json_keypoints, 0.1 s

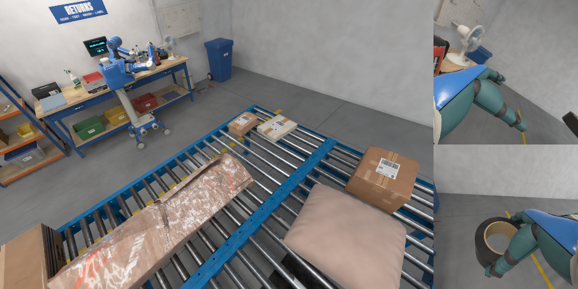R 574 -230 1231, 28 32 -91, 76 -65 0, 96, tips 15 -14 121, 21 112 120, 4 108 125. L 487 153 1215, 45 -88 -17, -89 -46 -1, 96, tips 15 12 123, 21 -106 124, 4 -106 125. Base. Camera -455 -2795 2012, 40 60 -69, 77 -63 -10
{"right": {"points": [541.4, -268.3, 1339.8, 530.3, -192.1, 1231.0, 618.6, -267.4, 1231.2], "thumb": [15.1, -13.6, 121.1], "index": [21.0, 111.9, 119.6], "middle": [3.9, 108.0, 125.2]}, "left": {"points": [432.9, 258.0, 1236.2, 435.5, 126.5, 1214.7, 538.7, 179.5, 1216.0], "thumb": [15.1, 12.0, 123.1], "index": [21.2, -105.6, 124.2], "middle": [4.1, -106.2, 125.3]}, "base": [0.0, 0.0, 0.000]}

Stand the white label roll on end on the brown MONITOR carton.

{"right": {"points": [542.7, -267.7, 1340.0, 532.4, -192.4, 1231.1, 619.0, -266.2, 1231.3], "thumb": [13.9, -6.1, 122.4], "index": [20.8, 103.7, 122.4], "middle": [3.9, 97.6, 126.5]}, "left": {"points": [434.2, 258.5, 1235.5, 436.8, 126.9, 1214.1, 540.0, 179.9, 1215.3], "thumb": [15.1, 13.0, 123.1], "index": [21.2, -107.6, 124.3]}}
